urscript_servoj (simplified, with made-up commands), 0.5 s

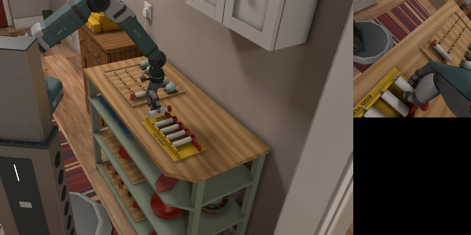R joints 64 48 97 35 -99, 248 -466 58, -49 -35 -80, 65 46 -60, 16, tips 15 30 124, 22 61 125, 4 61 125. Torso joints 633. Base. Camera -1063 -580 976, 81 1 -59, 6 -100 6
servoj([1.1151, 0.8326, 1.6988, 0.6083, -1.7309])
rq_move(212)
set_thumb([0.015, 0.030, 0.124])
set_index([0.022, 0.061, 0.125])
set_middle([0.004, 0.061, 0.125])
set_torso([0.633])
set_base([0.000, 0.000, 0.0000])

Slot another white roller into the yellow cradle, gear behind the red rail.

servoj([1.1142, 0.8918, 1.6820, 0.5664, -1.7393])
rq_move(251)
set_thumb([0.016, 0.047, 0.118])
set_index([0.021, 0.049, 0.121])
set_middle([0.004, 0.054, 0.122])
set_base([0.000, 0.000, 0.0001])
